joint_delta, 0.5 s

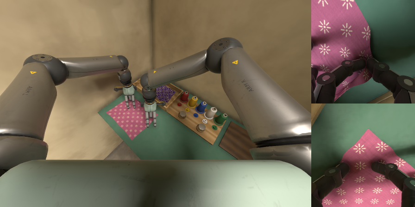R joints 96 -1 -123 89 -56 6 -5, 475 36 816, 0 1 -100, -100 -9 0, 31, tips 0 -29 143, 23 97 134, 0 19 143, -23 98 133. L joints 88 24 -113 73 -67 5 -36, 601 183 819, 0 0 -100, 100 6 -1, 0, tips 0 13 144, 23 -78 145, 0 -3 143, -23 -78 145. Torso joints 742. Base. Head 0 56. Camera 125 1 1459, 56 0 -83, 0 -100 0

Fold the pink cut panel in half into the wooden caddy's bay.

R500500500499500501499541t500482502i500506495m500524504r500505496 L500500500499500500500500t500487494i500500500m500515492r500500500 B500500500
